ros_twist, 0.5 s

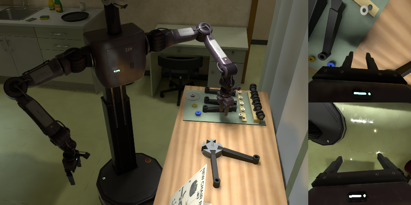R 287 -381 1, 0 0 -100, 87 -50 0, 110. L 337 531 96, 1 1 -100, 99 -12 1, 39. Base. Camera 1361 -419 1127, -74 35 -58, 45 89 -4

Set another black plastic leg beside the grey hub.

right_twist: {linear: {x: 0.000, y: 0.001, z: 0.000}, angular: {x: 0.00, y: 0.00, z: 0.00}}
right_gripper: {position: 0.110}
left_twist: {linear: {x: -0.139, y: 0.141, z: -0.016}, angular: {x: -0.01, y: 0.01, z: -0.62}}
left_gripper: {position: 0.039}
cmd_vel: {linear: {x: 0.000, y: 0.000}, angular: {z: 0.000}}
